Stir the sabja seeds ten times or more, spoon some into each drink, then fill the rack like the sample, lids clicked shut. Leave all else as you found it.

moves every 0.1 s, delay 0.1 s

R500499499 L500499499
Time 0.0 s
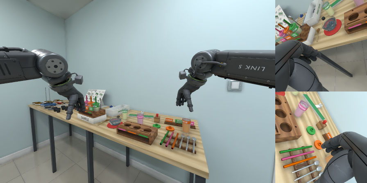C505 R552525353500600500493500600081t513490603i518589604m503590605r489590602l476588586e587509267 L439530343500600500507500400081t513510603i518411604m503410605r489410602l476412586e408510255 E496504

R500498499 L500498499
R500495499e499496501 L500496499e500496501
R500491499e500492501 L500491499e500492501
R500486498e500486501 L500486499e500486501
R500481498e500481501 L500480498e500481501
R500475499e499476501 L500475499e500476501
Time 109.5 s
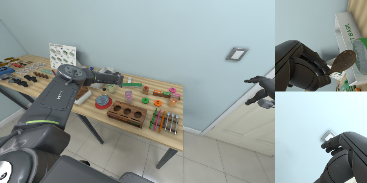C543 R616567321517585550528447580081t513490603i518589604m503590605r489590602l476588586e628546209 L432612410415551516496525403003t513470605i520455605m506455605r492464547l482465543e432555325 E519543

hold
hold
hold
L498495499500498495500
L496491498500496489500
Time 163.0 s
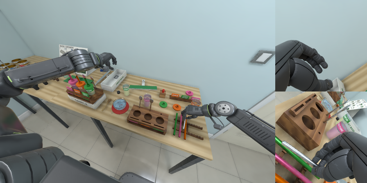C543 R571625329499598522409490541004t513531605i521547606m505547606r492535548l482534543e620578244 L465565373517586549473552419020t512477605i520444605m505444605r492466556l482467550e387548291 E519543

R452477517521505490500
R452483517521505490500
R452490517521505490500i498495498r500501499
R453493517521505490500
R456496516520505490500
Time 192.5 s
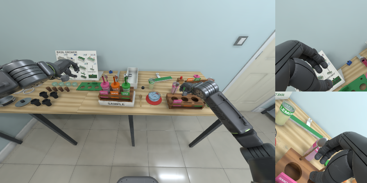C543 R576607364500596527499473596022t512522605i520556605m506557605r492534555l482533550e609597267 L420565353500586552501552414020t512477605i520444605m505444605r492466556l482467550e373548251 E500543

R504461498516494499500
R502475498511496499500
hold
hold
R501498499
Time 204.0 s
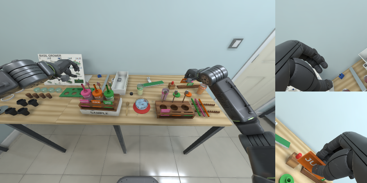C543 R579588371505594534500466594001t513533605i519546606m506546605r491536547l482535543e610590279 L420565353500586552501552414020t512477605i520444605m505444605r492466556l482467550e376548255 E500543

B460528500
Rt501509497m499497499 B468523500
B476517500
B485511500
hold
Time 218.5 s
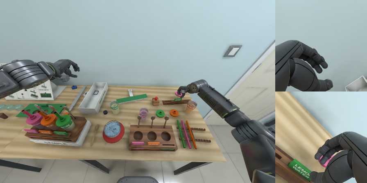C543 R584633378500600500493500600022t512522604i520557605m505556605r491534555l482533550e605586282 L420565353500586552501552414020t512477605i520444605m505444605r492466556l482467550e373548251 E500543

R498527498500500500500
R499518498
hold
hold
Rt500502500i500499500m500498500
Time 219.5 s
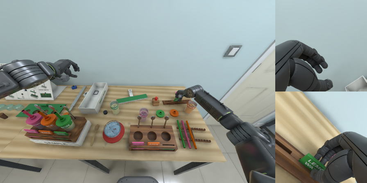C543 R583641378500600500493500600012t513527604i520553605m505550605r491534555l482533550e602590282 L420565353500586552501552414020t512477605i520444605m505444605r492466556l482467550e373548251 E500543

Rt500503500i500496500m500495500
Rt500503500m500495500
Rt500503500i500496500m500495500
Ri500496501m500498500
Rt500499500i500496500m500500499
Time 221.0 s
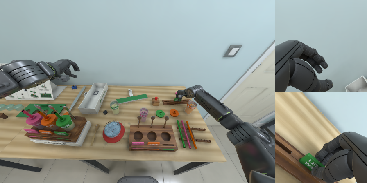C543 R583641378500600500493500600001t513530604i520545605m506544606r492534551l483533546e602590282 L420565353500586552501552414020t512477605i520444605m505444605r492466556l482467550e373548251 E500543

hold
hold
R500487498t500508497r500501498l500501499e504492501
R499473496501500500500
R497459488504501500500
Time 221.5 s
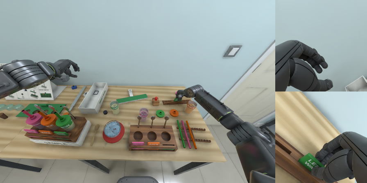C543 R583640378500600500493500600001t513530604i520544605m506544606r492534549l482534544e603590282 L420565353500586552501552414020t512477605i520444605m505444605r492466556l482467550e373548251 E500543

R494452477507502499500
R491448466511503499500m499494497r500501499l500501499
R488447459513504499500
R485454450516504498500
R483464444518505498500
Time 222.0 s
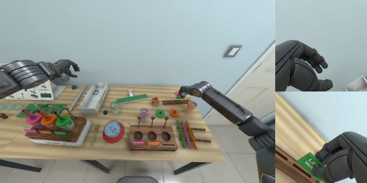C543 R580621368502599512497488599001t513530604i520545605m506543605r492535548l482535543e613584274 L420565353500586552501552414020t512477605i520444605m505444605r492466556l482467550e373548251 E500543

R482478444518504498500
R484488451516503499500
R489495467511502499500
R494499482506501500500
Ri499498500
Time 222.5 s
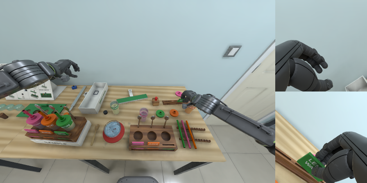C543 R574613351506594534501466594001t513530604i520545605m506543605r492536547l482535543e623580257 L420565354500586552501552414020t512477605i520444605m505444605r492466556l482467550e373548252 E500543

hold
Rm499493496
hold
B497501500
R500499499 B489504500
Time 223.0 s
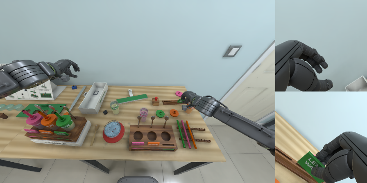C543 R574614350505594534501466594001t513530604i520545605m506542605r492536547l482535543e623580257 L420565353500586552501552414020t512477605i520444605m505444605r492466556l482467550e373548251 E500543

B477509500
B465514500
B454518501
B446521501
B440524501
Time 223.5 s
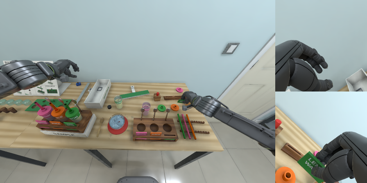C543 R574613349505594534501466594001t513530604i520545605m507542605r492536547l482535543e623579256 L420565353500586552501552414020t512477605i520444605m505444605r492466556l482467550e373548250 E500543

B438525500
B438524500
B441523500
B446521501
B454518501
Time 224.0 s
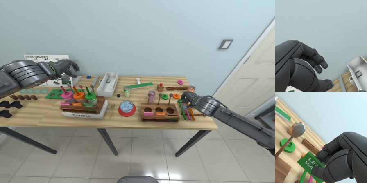C543 R574613350506594534501466594001t513530604i520545605m507542605r492536547l482535543e623580258 L420565354500586552501552414020t512477605i520444605m505444605r492466556l482467550e374548252 E500543

B465514500
B476510500
B489505500
hold
hold
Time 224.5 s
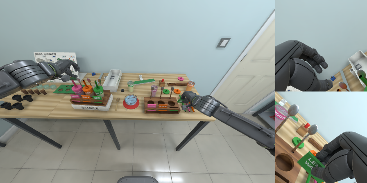C543 R574613351506594534501466594001t513530604i520545605m507542605r492536547l482535543e623580258 L420565354500585552501552415020t512477605i520444605m505444605r492466556l482467550e374548253 E500543

hold
Rt498508498
hold
hold
hold
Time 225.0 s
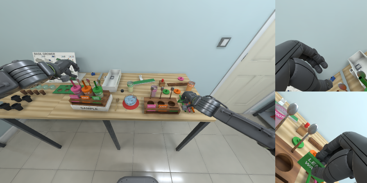C543 R574613350505594534501466594001t513530604i519545605m506542605r492536547l482535543e623580257 L420565353500586552501552414020t512477605i520444605m505444605r492466556l482467550e373548251 E500543

hold
hold
hold
hold
R491505500
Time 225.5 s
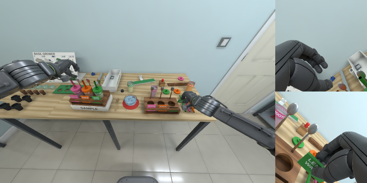C543 R574614350505594534501466594001t513530605i519545605m506542605r492536547l482535543e623580257 L420565353500586552501552414020t512477605i520444605m505444605r492466556l482467550e373548251 E500543

R482511502
R475516504
R475515503
R482511502
hold
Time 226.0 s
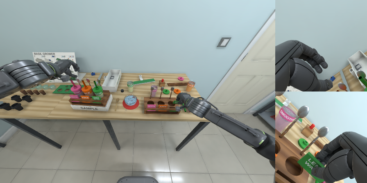C543 R566619351505594534501466594001t513530605i519545605m506542605r492536547l482535543e618587261 L420565353500586552501552414020t512477605i520444605m505444605r492466556l482467550e373548251 E500543

hold
hold
hold
hold
R499503497504499498500
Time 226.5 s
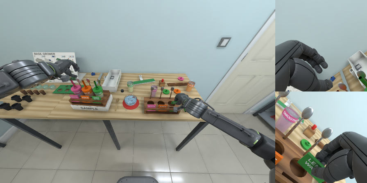C543 R565619351505594534501466594001t513530605i519545605m507542605r492536547l482535543e618588261 L420565353500586552501552414020t512477605i520444605m505444605r492466556l482467550e373548251 E500543

R499507495508497497500
R499510493511496495500
R499512493512496495500
R499512493513496494500
R499513494513496495500
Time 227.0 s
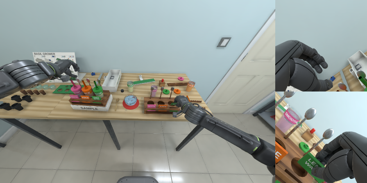C543 R565622350509589545496456589001t513530605i519545605m506542605r492536547l482535543e618590258 L420565353500586552501552414020t512477605i520444605m505444605r492466556l482467550e373548251 E500543

R499512494512496495500
R499512494511497495500
R499510493
R499509493504499498500
R499507493
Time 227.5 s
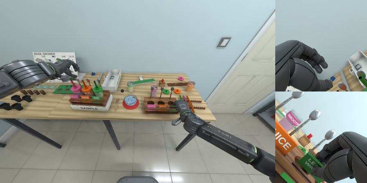C543 R565627348512581558489443582001t513530605i519545605m506542605r492536547l482535543e617594253 L420565353500586552501552414020t512477605i520444605m505444605r492466556l482467550e373548251 E500543

R500506494
R500503497497500500500
R500501500492500500500
R499500504486500500500
R499499506482500501500t499509497m498495497
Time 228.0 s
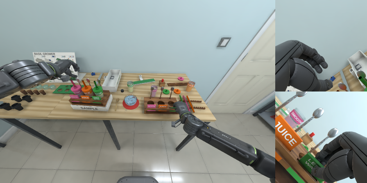C543 R565629348512583554488447584001t513530605i519545605m506542605r492536547l482535543e618594252 L420565354500586552501552414020t512477605i520444605m505444605r492466556l482467550e373548251 E500543

R498498507479499502500
R498497508477499502500
R498497508475499503500
R498498509475499504500e493488530
R499499509476499506500
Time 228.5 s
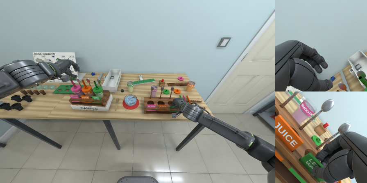C543 R564629350510596527489474596001t512530604i519545605m505543605r492536547l482535543e617590261 L420565354500586552501552414020t512477605i520444605m505444605r492466556l482467550e373548251 E500543

R500500509479498508500
R503501507484499510500
R504502504489499511500
hold
R502500500498500505500
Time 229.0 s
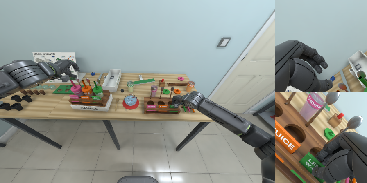C543 R564630352498600503489497599001t512530604i519545605m505543605r492536547l482535543e615587268 L420565353500586552501552414020t512477605i520444605m505444605r492466556l482467550e373548251 E500543

hold
hold
hold
R502502499
R503503499t500506498i500498499m500496499
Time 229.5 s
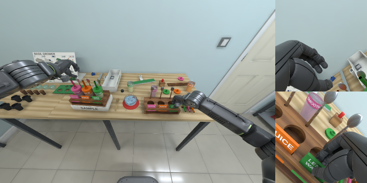C543 R564630352496600502489497599001t512530604i519545605m505543605r492536547l482535543e615587268 L420565353500586552501552414020t512477605i520444605m505444605r492466556l482467550e373548251 E500543

Rt500502500i500499500m500499500
Rt500499500i500501500m500500499
Rt500499500i500501500m500501499
R500500499t500498500i500502500m500502500
Rt500498500i500503500m500503500
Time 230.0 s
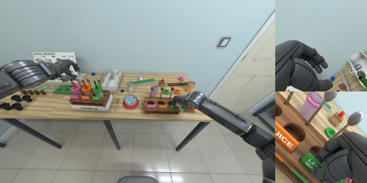C543 R565631352496600502489497599005t512528605i520546606m505545605r492536547l482535543e615587268 L420565353500586552501552414020t512477605i520444605m505444605r492466556l482467550e373548251 E500543

Rt500495500i500507500m500507500r500500501l500499501
Rt500497500m500508500r500499504
Rr500499503l500498504
Rt501500500r500499505l500499503
hold
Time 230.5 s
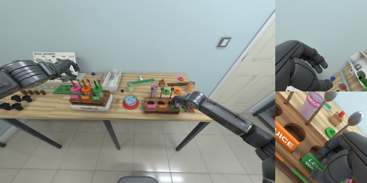C543 R565631352496600502489497599016t512524605i520553606m505553605r492534551l482533546e615587268 L420565353500586552501552414020t512477605i520444605m505444605r492466556l482467550e373548251 E500543

Rr500499504l500500501
Rr500500502l500500501
hold
Rl501500503
hold
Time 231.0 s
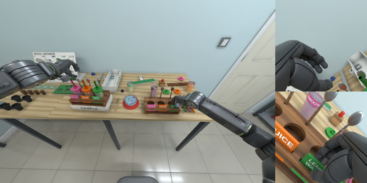C543 R565631352496600502489497599016t513524605i520553606m505553605r492534555l482533547e615587268 L420565353500586552501552414020t512477605i520444605m505444605r492466556l482467550e373548251 E500543

hold
R500486499
R498472498500501501500t500498500i500502500m500503500
R490459496500503505500t500493500i500508500m500508500
R480453493499507509500t500487500i500513500m500513500
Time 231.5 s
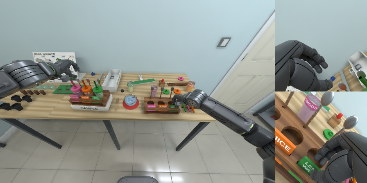C543 R565626352495600502489497599019t513523605i520555606m505555605r492534555l482533550e616586268 L420565353500586552501552414020t512477605i520444605m505444605r492466556l482467550e373548251 E500543

R468449491499510513500t500484500i500516500m500516500
R460448491499513516500t500482500i500517500m500517500e493493518
R457448501500514518500t500484500i500516500m500516500e490486526
R458452514500514518500e486478534
R466460533499512515500e482472540
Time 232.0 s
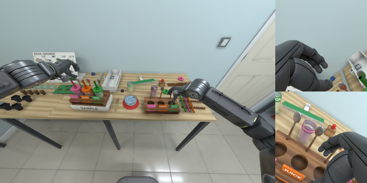C543 R551606351476597504505497600068t513499605i520580606m505580605r492534555l482533550e614582273 L420565353500586552501552414020t512477605i520444605m505444605r492466556l482467550e373548251 E500543

R474469548499509512500e475475543
R483478552500506508500e473483538
R488484547501504505500e473491531
R494490531501503503500
R497495516
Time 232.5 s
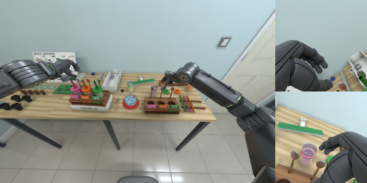C543 R541595368464593506516500599073t513497605i520582606m505582605r492534555l482533550e605574288 L420565353500586552501552414020t512477605i520444605m505444605r492466556l482467550e374548251 E500543

hold
hold
hold
hold
R501500499
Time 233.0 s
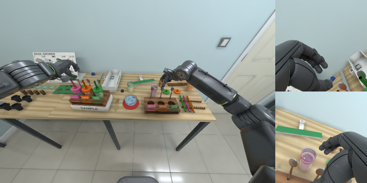C543 R540595371463593507517500598073t513497605i520582606m505582605r492534555l482533550e603574291 L420565353500586552501552414020t512477605i520444605m505444605r492466556l482467550e373548251 E500543

hold
R502500499
hold
hold
hold
